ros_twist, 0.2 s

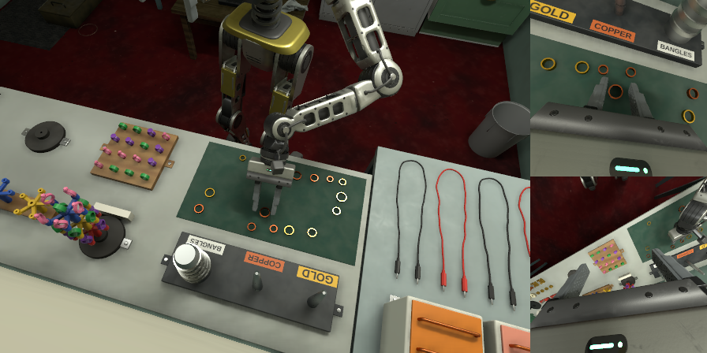R 402 35 401, 0 0 -100, 0 100 0, 110. L 534 334 35, 67 22 -71, 31 -95 0, 37. Base. Camera 799 484 759, -42 -24 -88, -51 86 1

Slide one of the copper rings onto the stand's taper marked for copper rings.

right_twist: {linear: {x: 0.000, y: 0.000, z: 0.000}, angular: {x: 0.00, y: 0.00, z: 0.00}}
right_gripper: {position: 0.110}
left_twist: {linear: {x: -0.001, y: 0.000, z: -0.043}, angular: {x: 0.00, y: 0.00, z: 0.00}}
left_gripper: {position: 0.037}
cmd_vel: {linear: {x: 0.000, y: 0.000}, angular: {z: 0.00}}
